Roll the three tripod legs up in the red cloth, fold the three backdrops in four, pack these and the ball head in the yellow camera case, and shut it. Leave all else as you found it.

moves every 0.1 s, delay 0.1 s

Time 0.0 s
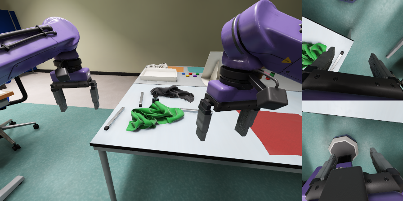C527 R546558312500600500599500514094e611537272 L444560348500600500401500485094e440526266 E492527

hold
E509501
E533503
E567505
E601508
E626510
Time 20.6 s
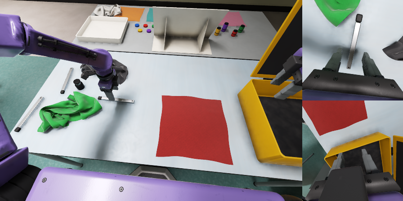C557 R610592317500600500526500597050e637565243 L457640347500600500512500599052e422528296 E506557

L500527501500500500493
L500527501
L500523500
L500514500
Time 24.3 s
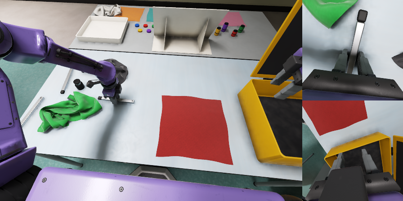C557 R610592317500600500526500597050e637565243 L457654347500600500512500599030e426535302 E506557

hold
hold
L500500500500500500470
hold
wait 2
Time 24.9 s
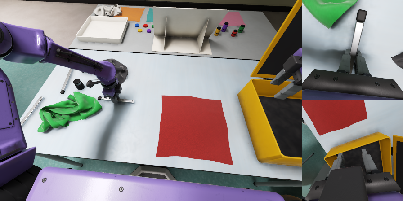C557 R610592317500600500526500597050e637565243 L457654347500600500512500599017e426535302 E506557

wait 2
Le492504500
Le480511500
Le468519500
Le462526499
Le460531498
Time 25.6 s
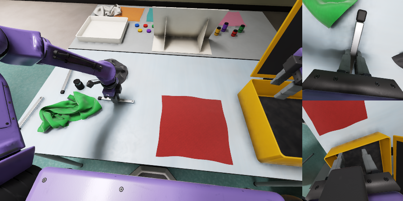C557 R610592317500600500526500597050e637565243 L457653347500600500513500599017e421537302 E506557

Le462534497
Le463538496
Le467538495
Le470540494
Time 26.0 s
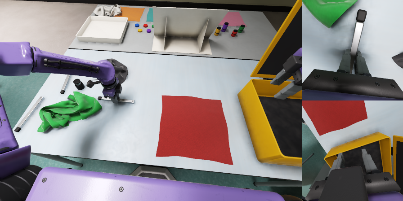C557 R610592317500600500526500597050e637565243 L457653347500600500513500599017e408548302 E506557

Le475541494
L500500500e478540493
L500497500e483531493
L501492500e490516495
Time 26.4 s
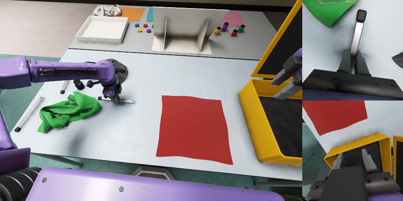C557 R610592317500600500526500597050e637565243 L457653347500600500513500599017e399561300 E506557

L503481499e497497497
L507468498e498486496
L513464497
L519470496
